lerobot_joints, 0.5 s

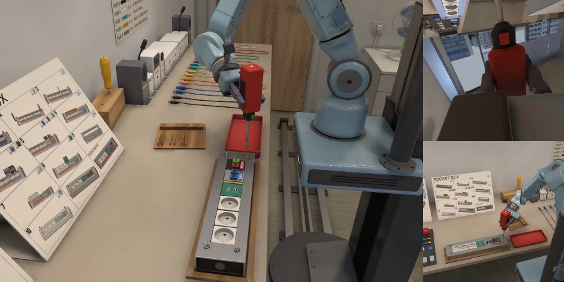R joints 9 27 30 127 38 77 14, 350 254 1058, -46 79 -40, -86 -50 0, 41. Torso joints 535. Base. Camera 331 1052 1405, 10 -86 -50, -99 -12 1
{"j1.pos": 9.1, "j2.pos": 27.3, "j3.pos": 30.0, "j4.pos": 126.8, "j5.pos": 37.8, "j6.pos": 76.5, "j7.pos": 13.6, "grip.pos": 58, "t1.pos": 535.0, "forward.pos": 0.0, "left.pos": 0.0, "turn_left.pos": 0.0}

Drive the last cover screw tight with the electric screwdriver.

{"j1.pos": 9.1, "j2.pos": 30.1, "j3.pos": 27.5, "j4.pos": 120.5, "j5.pos": 38.4, "j6.pos": 76.5, "j7.pos": 16.8, "grip.pos": 44, "t1.pos": 535.3, "forward.pos": 0.0, "left.pos": -0.2, "turn_left.pos": 0.0}
